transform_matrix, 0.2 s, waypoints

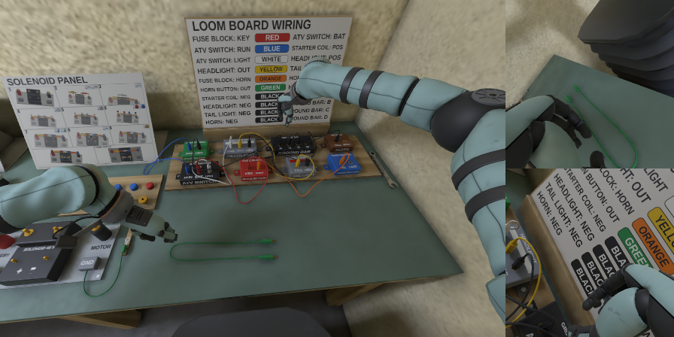R 669 -160 160, 2 -5 -100, 94 34 0, 12, tips 13 22 105, 12 57 105, 5 36 62. L 327 185 87, 2 2 -100, 18 98 2, 10, tips 14 -23 90, 14 -56 92, 6 -36 62. Base. Head -5 43. Camera 121 -6 547, 66 -6 -74, -9 -100 1
right matrix: -0.344 0.939 0.015 0.669 0.937 0.344 -0.054 -0.160 -0.056 -0.004 -0.998 0.160; gripper: 0.012; thumb: 0.013 0.022 0.105; index: 0.012 0.057 0.105; middle: 0.005 0.036 0.062
left matrix: -0.984 0.177 0.016 0.327 0.178 0.984 0.017 0.185 -0.013 0.020 -1.000 0.087; gripper: 0.010; thumb: 0.014 -0.023 0.090; index: 0.014 -0.056 0.092; middle: 0.006 -0.036 0.062
base: 0.000 0.000 0.000
head: -0.086 0.751

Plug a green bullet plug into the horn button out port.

right matrix: -0.344 0.939 0.015 0.669 0.937 0.345 -0.054 -0.160 -0.056 -0.004 -0.998 0.160; index: 0.012 0.057 0.106; middle: 0.006 0.037 0.062
left matrix: -0.941 0.337 0.032 0.329 0.337 0.941 -0.007 0.166 -0.033 0.005 -0.999 0.103; thumb: 0.014 -0.023 0.091; index: 0.014 -0.056 0.091
